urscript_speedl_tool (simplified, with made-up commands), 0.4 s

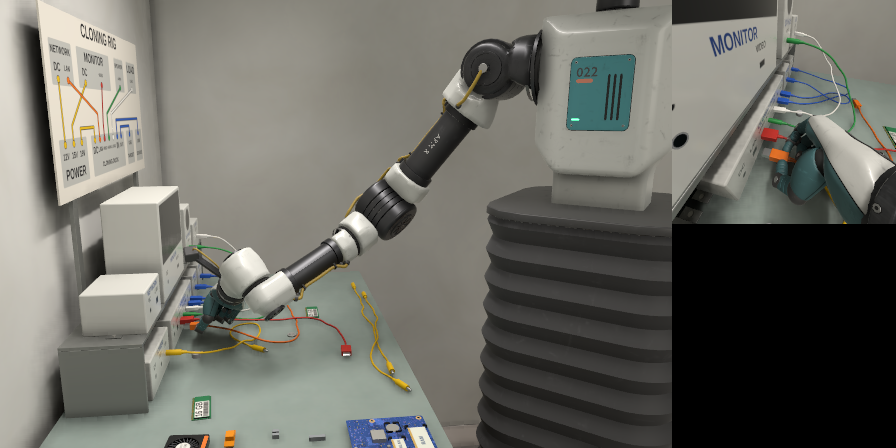R -285 447 1049, -52 86 0, -2 -2 100, 4, tips 18 33 107, 18 58 108, 6 45 63, -10 43 55, -22 42 51. Base. Camera 470, 0 21 98, 100 0 0

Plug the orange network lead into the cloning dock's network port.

speedl(in_tool([0.010, -0.001, 0.006, -0.03, 0.00, -0.02]), a=5)
rq_move(254)
set_thumb([0.000, 0.000, 0.000])
set_index([0.000, 0.000, 0.000])
set_middle([0.000, 0.000, 0.000])
set_ring([0.000, 0.000, 0.000])
set_little([0.000, 0.000, 0.000])
set_base([0.000, 0.000, 0.000])
